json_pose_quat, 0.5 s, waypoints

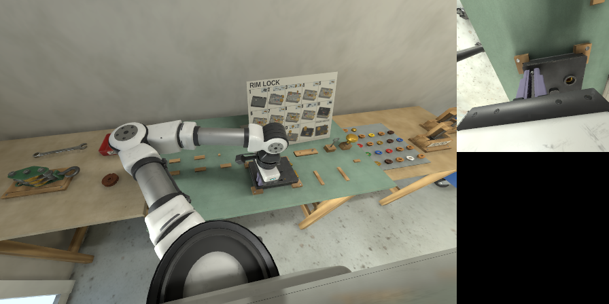R 506 -181 42, 0 0 -100, 100 5 0, 7. Base. Head -10 50. Camera 246 -13 549, 63 -11 -76, -17 -99 0
{"arm": {"position": [0.506, -0.181, 0.042], "rotation": [0.000, -0.688, -0.725, 0.002], "gripper": 0.007}, "base": [0.000, 0.000, 0.000], "head": [-0.173, 0.871]}

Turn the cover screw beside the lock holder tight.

{"arm": {"position": [0.507, -0.181, 0.042], "gripper": 0.022}, "head": [-0.174, 0.871]}
